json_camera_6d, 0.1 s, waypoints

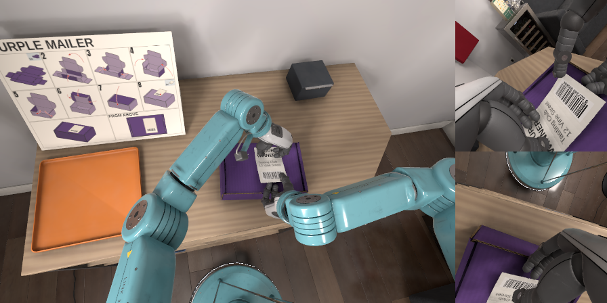R 130 81 621, 9 -58 81, -41 72 56, 27, tips 15 26 125, 21 68 125, 4 68 125. L 118 4 674, -9 40 91, -100 1 -10, 25, tips 15 -27 124, 22 -67 125, 4 -67 125. Base. Camera 694, 8 -41 -91
{"right": {"position": [0.130, 0.081, 0.621], "rotation": [0.908, 0.381, 0.173, -0.409, 0.722, 0.559], "gripper": 0.027, "thumb": [0.015, 0.026, 0.125], "index": [0.021, 0.068, 0.125], "middle": [0.004, 0.068, 0.125]}, "left": {"position": [0.118, 0.004, 0.674], "rotation": [0.050, 0.915, -0.400, -0.995, 0.012, -0.098], "gripper": 0.025, "thumb": [0.015, -0.027, 0.124], "index": [0.022, -0.067, 0.125], "middle": [0.004, -0.067, 0.125]}, "base": [0.000, 0.000, 0.000]}

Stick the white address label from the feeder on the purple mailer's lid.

{"right": {"position": [0.132, 0.091, 0.609], "rotation": [0.913, 0.373, 0.165, -0.399, 0.728, 0.558], "gripper": 0.057, "thumb": [0.015, 0.008, 0.125], "index": [0.021, 0.086, 0.125], "middle": [0.004, 0.084, 0.125]}, "left": {"position": [0.116, 0.008, 0.682], "rotation": [0.064, 0.913, -0.403, -0.994, 0.025, -0.103], "gripper": 0.027, "thumb": [0.014, -0.027, 0.125], "index": [0.022, -0.067, 0.125], "middle": [0.004, -0.070, 0.126]}, "base": [0.000, 0.000, -0.001]}
